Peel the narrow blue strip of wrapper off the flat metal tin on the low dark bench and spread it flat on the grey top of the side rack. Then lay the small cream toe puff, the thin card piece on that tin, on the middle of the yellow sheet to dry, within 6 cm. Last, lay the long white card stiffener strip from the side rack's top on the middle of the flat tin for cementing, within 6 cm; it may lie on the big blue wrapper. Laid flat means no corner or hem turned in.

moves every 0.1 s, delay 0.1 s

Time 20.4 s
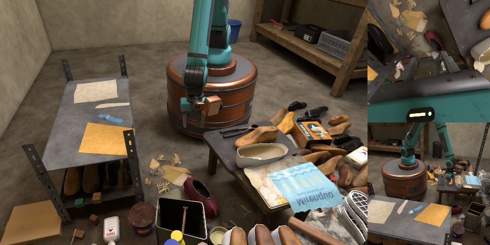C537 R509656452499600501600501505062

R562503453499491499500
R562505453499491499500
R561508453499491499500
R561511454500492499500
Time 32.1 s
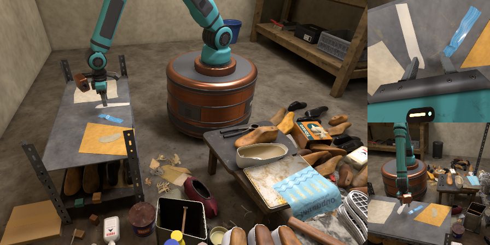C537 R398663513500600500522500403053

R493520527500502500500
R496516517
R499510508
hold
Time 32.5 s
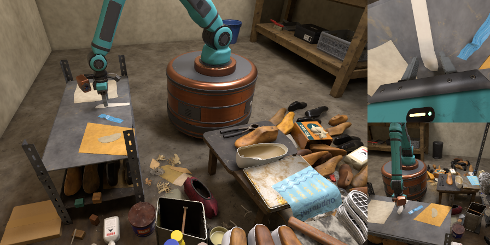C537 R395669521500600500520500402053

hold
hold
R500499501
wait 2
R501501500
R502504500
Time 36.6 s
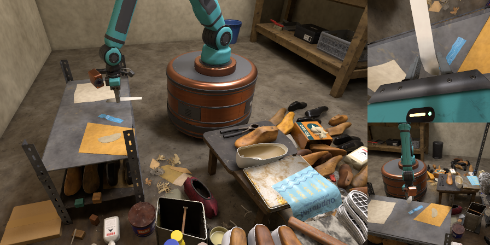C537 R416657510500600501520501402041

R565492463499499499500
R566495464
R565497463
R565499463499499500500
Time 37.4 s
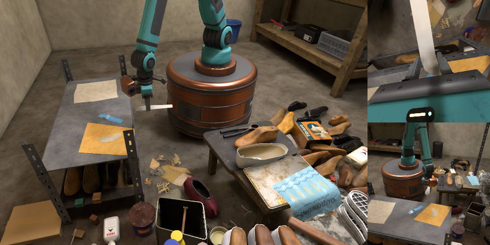C537 R459655485499600500522500402041

R566501463500498499500
R565500463
R565500463
R565500463499499499500
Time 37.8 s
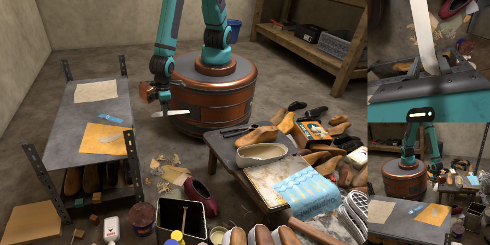C537 R479655474499600501523501403041

R566501462
R566501462499499499500
R566501463
R566500463500499500500
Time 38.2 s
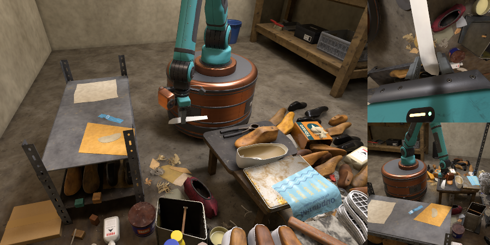C537 R499656462500600500524500403041

R566500463500499500500
R566500462
R565501462499498499500
R565501462
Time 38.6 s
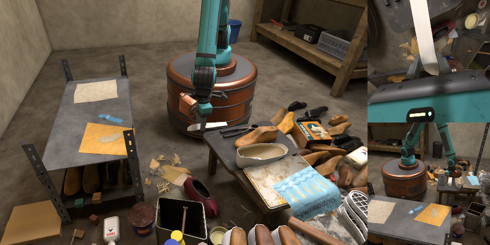C537 R520656450499600501525501403041

R566501463
R566501462
R566502463500499499500
R565503462
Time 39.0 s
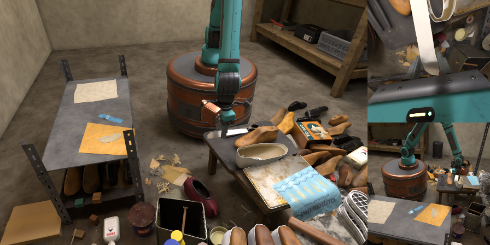C537 R540657438500600500527500404041

R565506463
R565509463500499500500
R565512464
R564516464
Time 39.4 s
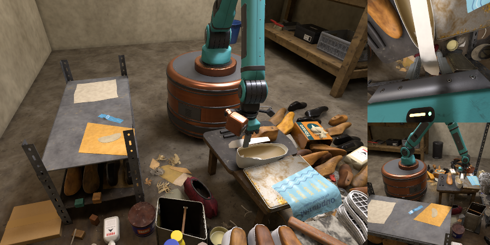C537 R560659426500600501527501404041

R562521465499499499500
R560527466
R556534468
R550540472
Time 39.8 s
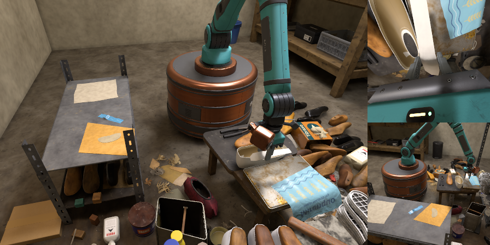C537 R579666415500600500528501404041

R542543477
R531541483
R522537488
R513529492
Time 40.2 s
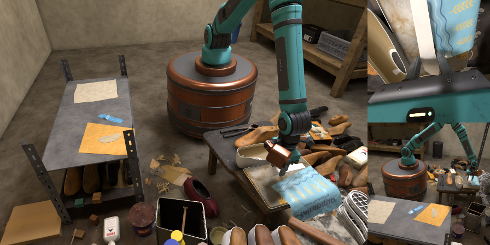C537 R592679408500600500529500404041

R508521495
R505512498
hold
hold
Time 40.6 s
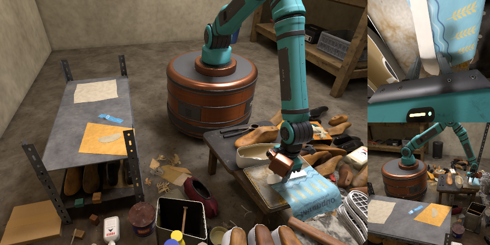C537 R595686406500600500528500404041

hold
hold
R500501500
R500503500
R500504500
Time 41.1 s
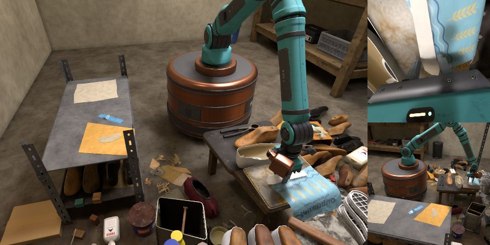C537 R595687406500600500529500404041

R500503501500500500512
hold
hold
R499499500
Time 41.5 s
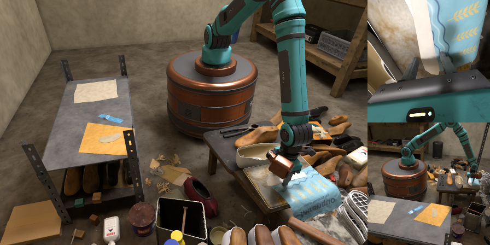C537 R595688406500600500528500404053

hold
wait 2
R500493500
R500486501500500500503
R500475502
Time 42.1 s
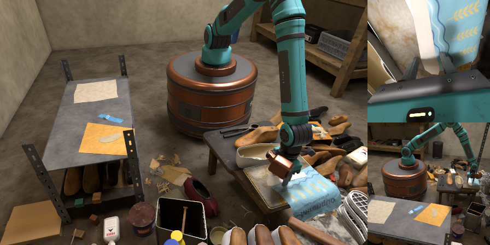C537 R595688406500600500528500404053

R500465504500500500515
R499454507
R497446511500500500514
R496441517
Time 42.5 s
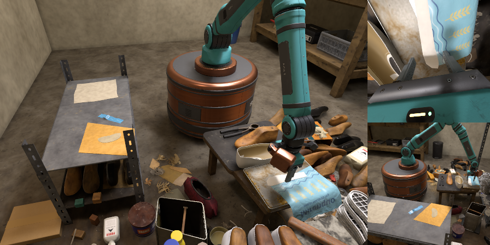C537 R595681406500600500528500404069

R495440521500500500513
R495446523
R495453522500500501514
R495463520
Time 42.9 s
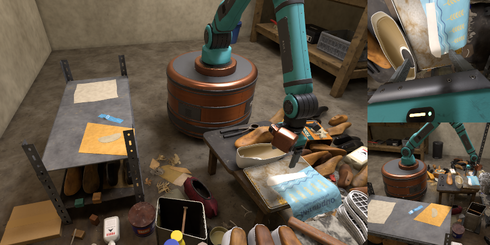C537 R594663412500600500528500404096

R496472516
R497482511
hold
hold
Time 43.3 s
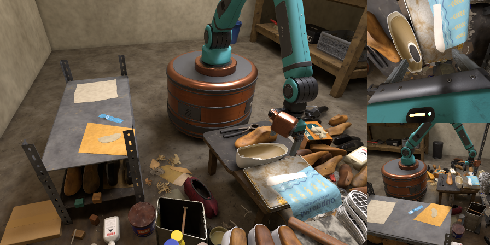C537 R592651418500600500528500404110

hold
hold
hold
R500499500
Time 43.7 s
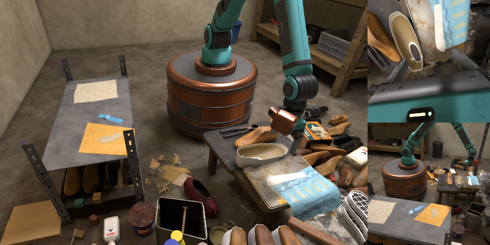C537 R592651418500600500528500404110

hold
hold
hold
hold
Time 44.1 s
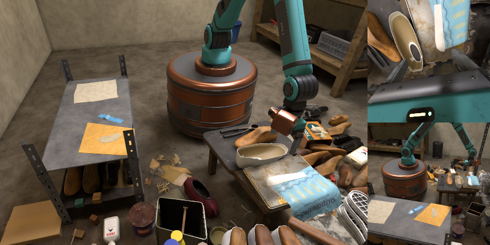C537 R592651418500600500528500404110

done
